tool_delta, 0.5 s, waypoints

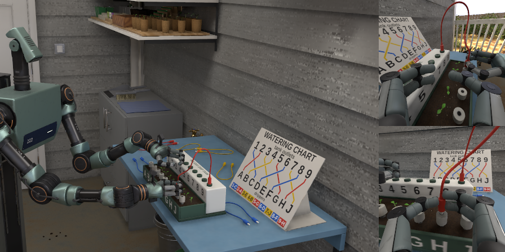R -19 726 1669, 86 0 51, 51 -5 -86, 6, tips 0 -13 129, 12 9 130, -12 11 130. L -29 688 1789, 70 20 -69, -71 9 -69, 23, tips 0 20 130, 12 -19 131, -12 -19 131. Base. Camera 842, 1 28 96, 100 -2 0

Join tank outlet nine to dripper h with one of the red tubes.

R481499500500498501494t500512493i500491495m500488494 L500500500t500501500i500500499m500500500 B500500500
